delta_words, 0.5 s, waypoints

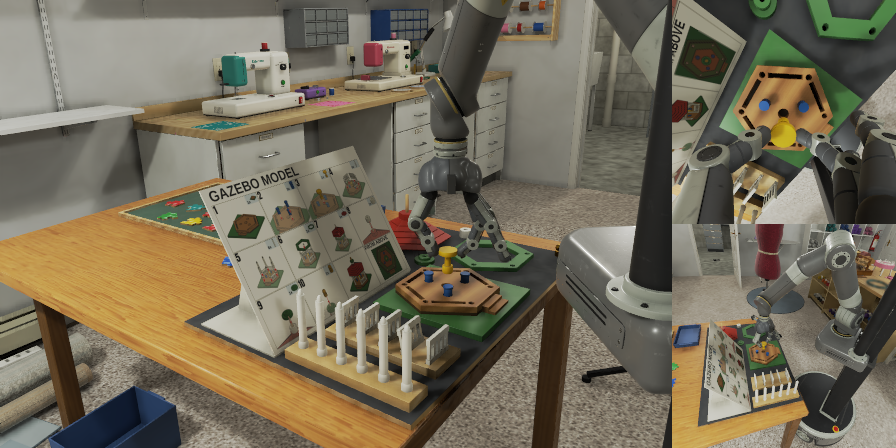R 198 403 1011, 1 100 -1, 99 -1 -14, 30, tips 0 -29 175, 30 95 176, 0 25 178, -30 99 175. Base. Camera 527, -1 33 94, 100 4 0

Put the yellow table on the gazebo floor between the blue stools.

R left 1 down 16 away 4 tipaway 0 close 15t500507497i500500500m500488496r500500500 B500500500
